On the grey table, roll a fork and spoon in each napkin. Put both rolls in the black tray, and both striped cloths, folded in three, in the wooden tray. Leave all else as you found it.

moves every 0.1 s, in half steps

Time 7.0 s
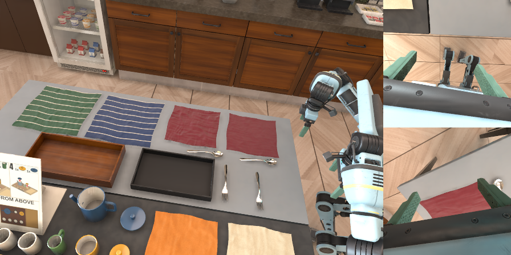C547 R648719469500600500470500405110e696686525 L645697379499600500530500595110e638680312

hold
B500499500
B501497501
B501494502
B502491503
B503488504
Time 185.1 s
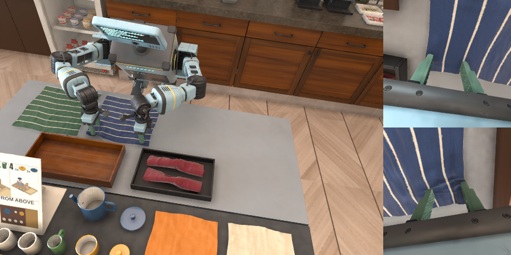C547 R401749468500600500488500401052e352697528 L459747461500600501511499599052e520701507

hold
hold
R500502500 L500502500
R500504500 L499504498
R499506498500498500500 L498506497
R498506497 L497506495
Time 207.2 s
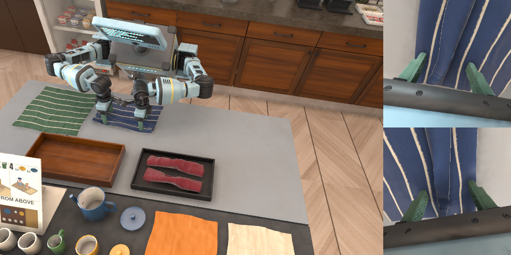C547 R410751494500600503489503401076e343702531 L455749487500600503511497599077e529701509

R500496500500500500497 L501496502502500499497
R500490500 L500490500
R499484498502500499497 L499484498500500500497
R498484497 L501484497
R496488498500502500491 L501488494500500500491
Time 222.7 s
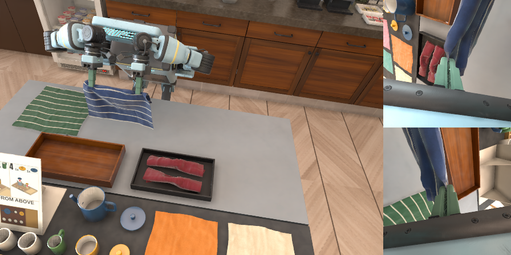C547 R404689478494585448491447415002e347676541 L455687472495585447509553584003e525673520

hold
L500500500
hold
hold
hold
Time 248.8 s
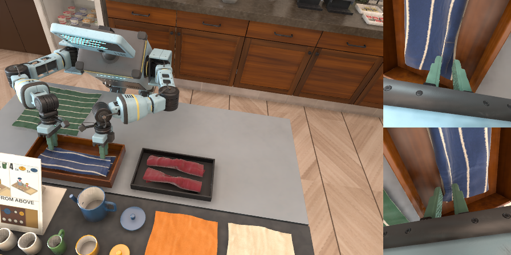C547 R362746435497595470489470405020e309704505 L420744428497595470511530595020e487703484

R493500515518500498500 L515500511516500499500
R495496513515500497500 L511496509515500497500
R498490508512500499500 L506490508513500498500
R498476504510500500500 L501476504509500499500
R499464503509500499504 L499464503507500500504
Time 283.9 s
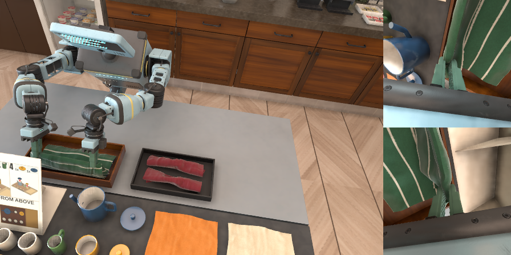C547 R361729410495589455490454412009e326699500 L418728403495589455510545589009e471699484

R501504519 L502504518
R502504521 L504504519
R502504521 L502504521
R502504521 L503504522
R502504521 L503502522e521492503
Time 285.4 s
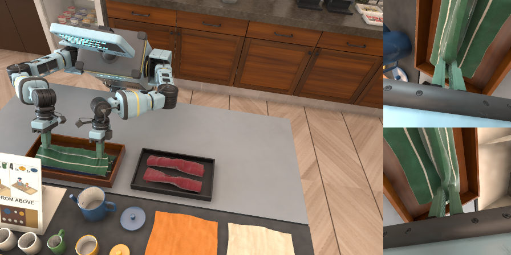C547 R363735426495589455490454412009e312702504 L420733419495589455510545589009e486700485

R503512515 L501514516
R502514513 L503514515
R500514514e489500505 L503514515
R500514514e491500504 L500514514
R502514513e491504504 L500514514
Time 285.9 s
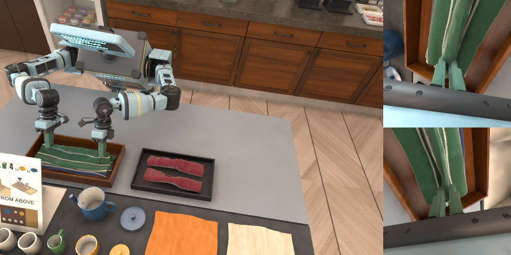C547 R363738430495589455490454411009e309703506 L420737423495589455510545589009e489702485

R502514513e491506504 L502514513
R502516513e491506504 L502514513
R502514511 L501514512
R501514509 L501514509
R500510507 L502510506
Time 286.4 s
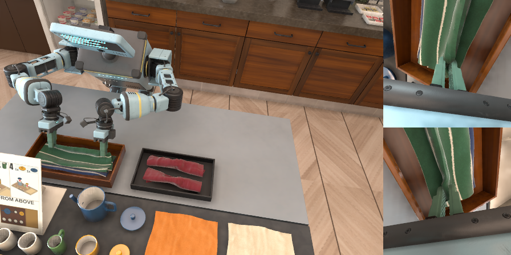C547 R363742433495589455490455411009e307704506 L421740426495589455510545589009e492703485

R501506504 L501506504
hold
hold
hold
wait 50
R500500500500502500507
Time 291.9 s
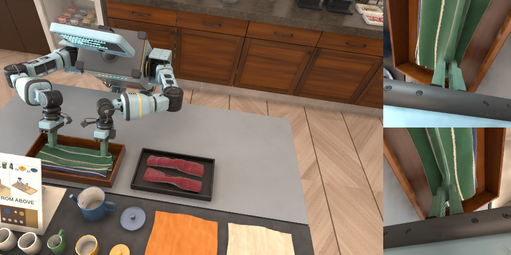C547 R364743434495589455490455411009e306705506 L421741427495589455510545589009e492704485

hold
R500500500500500500510 L500500500500500500505
hold
R498500501
hold
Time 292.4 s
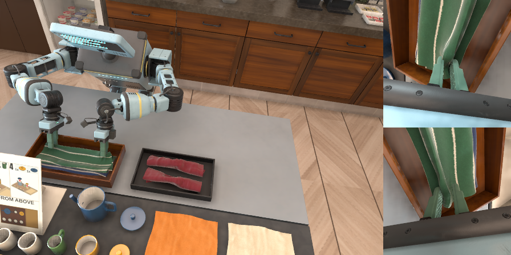C547 R363743434495589455490455412021e306705507 L421741427495589455510545589014e492704485

hold
R500500500500500500492
hold
hold
hold
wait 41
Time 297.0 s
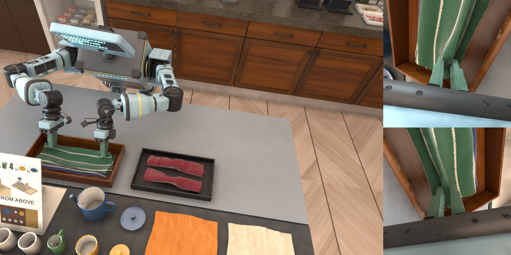C547 R363743434495589455490455412013e306705507 L421741427495589455510545589014e492704485

R500500500500500500506 L500500500500500500506
hold
hold
hold
R500502500500500500507 L500500500500500500506
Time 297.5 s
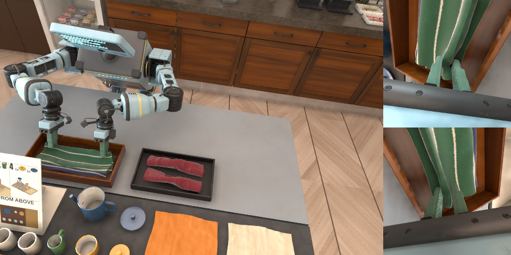C547 R363743434495589455490455412025e306705507 L421741427495589455510545589025e492704485

hold
hold
hold
R499500503502500499500 L501502502503500501500
R499500506509500499500 L502502506507500500500
R498502511513500498497 L505502511513500498497
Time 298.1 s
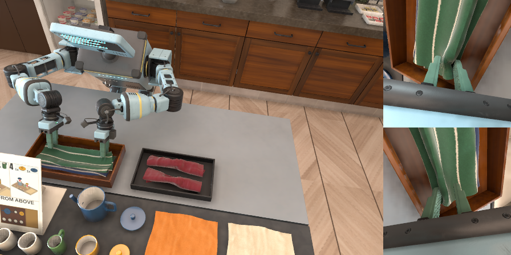C547 R363743435495591459489459410026e307705506 L421741428495591459510542590025e492704485

R500504517513500498500 L506502515515500497497
R498504518516500499500 L506502515515500497500
R499502516516500499500 L507502514516500499500
R499502513516500499500 L506504513516500499500
R498502511518500498500 L505502511516500499500
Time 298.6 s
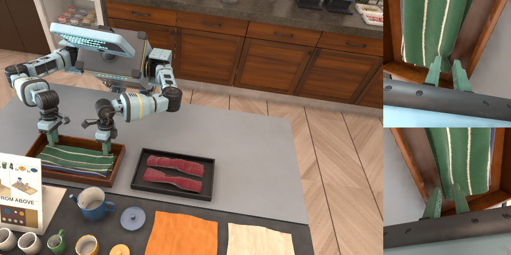C547 R363744439497596473489473404023e308705506 L423742432497596473511527596023e490704485

R498496508518500498500 L504496509516500499500
R500486507513500498500 L503486505513500498500
R501470504511500498500 L502468503511500498500
R499450503509500499500 L499450503511500498500e478466503
R500444507509500499511 L501446504509500499511
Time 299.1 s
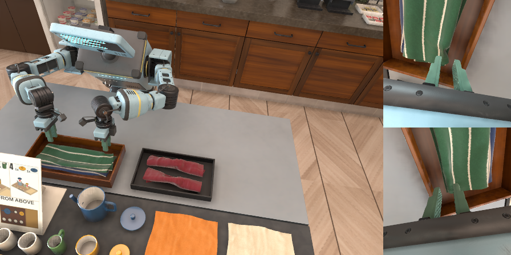C547 R363736441499599484488484402023e312701504 L423734433498599485511515598023e486700485

R498454511507500500500 L504454509506500498500
R496466519504500499519 L505464518504500499517
R497470534503500501500 L509470530
R493472546503500501512 L514472541503498501512
R490476553 L517476549
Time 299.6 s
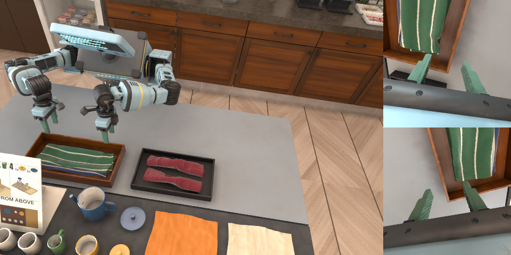C547 R361727449499599488488488401057e310697507 L426725441498599488511512599058e488695486

R491480554503500501512 L516480552503500501512
R491482554 L516482552
R492484552502500499508 L518484551503500498508e531490513
R492486549 L517486546e529488514
R492486549503500501508e477488520 L516486545503500501508e528490512
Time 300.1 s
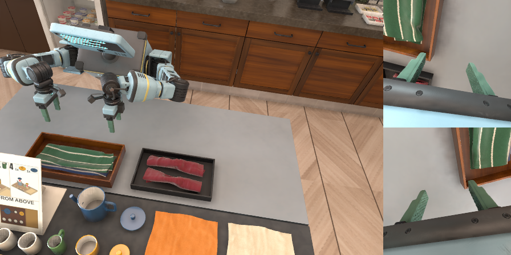C547 R359722464499599489489489401084e302695512 L431720455499599490511510599085e497693490

R493488546 L516488545
R494488548502500499508 L519488545502500499508
R492488549502500499500 L517488546
R491490547503500501508 L517490546503500501507
R492492549 L520492547
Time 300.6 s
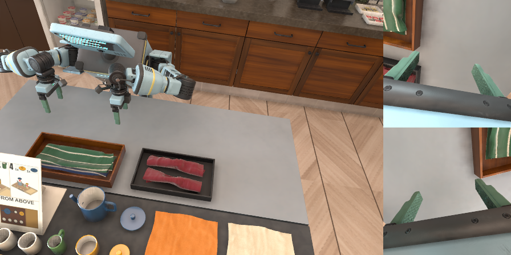C547 R357719477499600491489491401101e295693517 L436717468499600491511509599101e504692493

R493494546500500500506 L519494545500500500507
R493494543500500500500 L517496542502500499500
R495496535 L514496534
R497500524 L510498522e514494510
R497500514 L506500513
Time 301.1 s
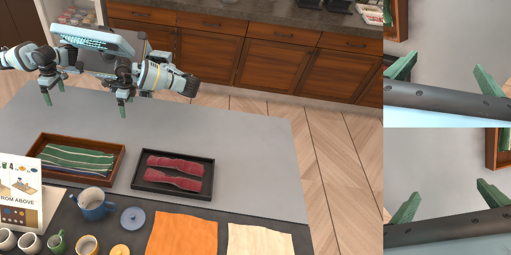C547 R355718486499600490489490401108e291693521 L440716477499600491511509599108e510691496

hold
hold
hold
hold
hold
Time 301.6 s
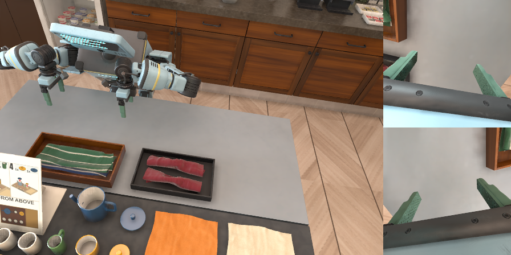C547 R355718487499600491489491401108e291693521 L440716477499600492511509599108e510691497

hold
hold
hold
hold
hold
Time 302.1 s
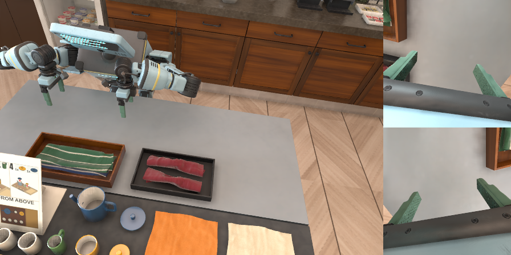C547 R355718487499600491489491401108e291693521 L440716477499600492511508599108e510691497

done
